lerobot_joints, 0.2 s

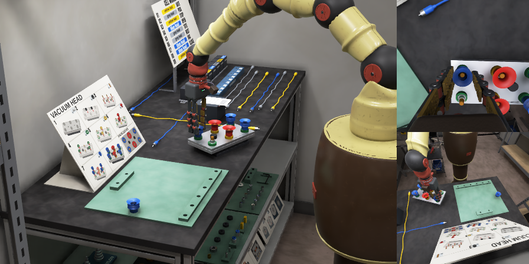R joints 45 52 25 56 0 46 -3, 556 -521 96, 0 0 -100, -66 -75 0, 38. Torso joints 414. Camera 510 1630 1006, 2 -92 -40, -100 -2 -1
{"j1.pos": 44.8, "j2.pos": 51.8, "j3.pos": 25.2, "j4.pos": 56.4, "j5.pos": -0.1, "j6.pos": 46.1, "j7.pos": -3.5, "grip.pos": 29, "t1.pos": 413.5}

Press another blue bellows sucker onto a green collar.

{"j1.pos": 44.8, "j2.pos": 51.8, "j3.pos": 25.2, "j4.pos": 56.4, "j5.pos": 0.3, "j6.pos": 45.9, "j7.pos": -3.8, "grip.pos": 39, "t1.pos": 413.7}
